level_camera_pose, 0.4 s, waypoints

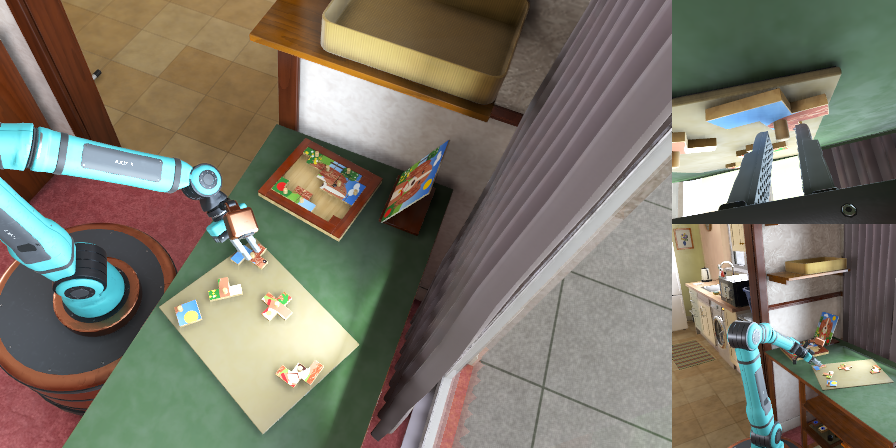R -129 1201 660, 56 65 -51, 67 0 74, 22. Camera 1239, 7 84 53, 100 -8 0
R468800415556565449567500574022

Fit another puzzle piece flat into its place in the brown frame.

R468801415
